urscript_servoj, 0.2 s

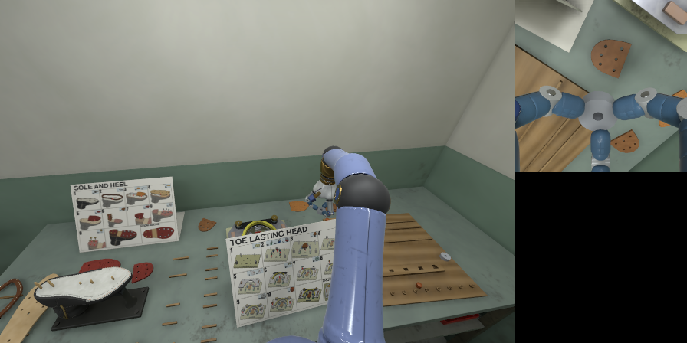R joints 26 44 7 67 -5 69 -22, 592 -219 205, 0 0 -100, 100 5 0, 27, tips 0 -24 132, 18 9 132, -18 10 132. Torso joints 583. Base. Camera 27 136 806, 82 -14 -56, -16 -99 0
servoj([0.4586, 0.7731, 0.1243, 1.1706, -0.0944, 1.2048, -0.3903])
rq_move(207)
set_thumb([0.000, -0.024, 0.132])
set_index([0.018, 0.009, 0.132])
set_middle([-0.018, 0.010, 0.132])
set_torso([0.583])
set_base([0.000, 0.000, 0.0000])

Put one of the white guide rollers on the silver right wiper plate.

servoj([0.3683, 0.7483, 0.0828, 1.3000, -0.0588, 1.1023, -0.1267])
rq_move(233)
set_thumb([0.000, -0.018, 0.129])
set_index([0.012, 0.004, 0.128])
set_middle([-0.011, 0.006, 0.128])
